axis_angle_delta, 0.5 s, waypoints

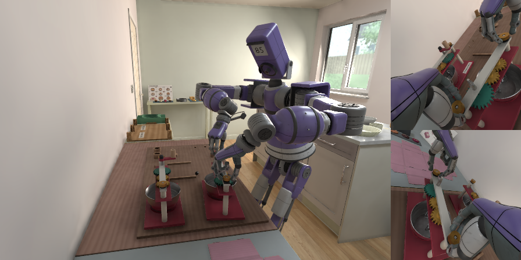R 443 89 179, 0 0 -100, 88 47 -1, 26, tips 14 26 125, 24 67 126, 6 67 126, -10 42 57. L 532 302 178, -1 1 -100, -65 76 1, 26, tips 16 -27 125, 24 -68 125, 7 -67 126, -10 -42 57. Base. Camera 913 870 542, -40 -88 -28, -91 41 0

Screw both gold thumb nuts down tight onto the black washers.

right position: 0.1 -0.1 0.0; rotation: 0.01 0.00 1.00 48.5; gripper: 2.9; thumb: 0.0 -0.1 0.0; index: 0.0 0.2 0.0; middle: 0.0 0.2 -0.1; ring: 0.0 -0.1 0.7
left position: -0.1 0.0 -0.1; rotation: 0.01 -0.01 1.00 48.4; gripper: 2.8; thumb: 0.0 0.0 0.0; index: 0.0 0.0 0.0; middle: 0.0 -0.1 0.0; ring: 0.0 0.2 0.7
base: 0.0 0.0 0.0
